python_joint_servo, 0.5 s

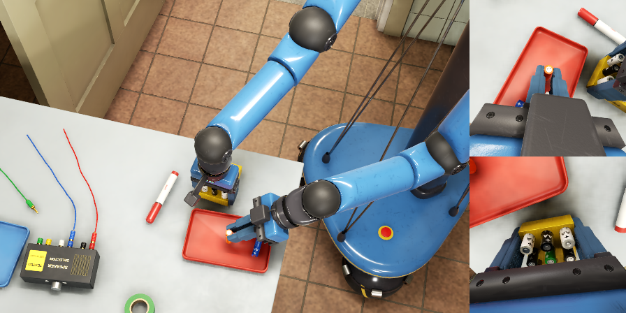R joints -28 51 34 0 -86 160, 625 77 869, -1 0 -100, 75 -66 0, 71. L joints 4 5 101 18 -59 -23, 625 197 901, 74 -21 -64, -28 -96 -1, 13. Torso joints 686. Camera 826 676 2246, -18 -43 -89, -93 36 1
right.servo_j([-0.492, 0.898, 0.599, 0.000, -1.503, 2.789])
right.gripper.move(0.071)
left.servo_j([0.073, 0.083, 1.771, 0.311, -1.033, -0.401])
left.gripper.move(0.013)
torso.move(0.686)

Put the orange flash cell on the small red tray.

right.servo_j([-0.492, 0.897, 0.593, 0.000, -1.495, 2.788])
right.gripper.move(0.058)
left.servo_j([0.073, 0.082, 1.758, 0.314, -1.019, -0.407])
left.gripper.move(0.027)
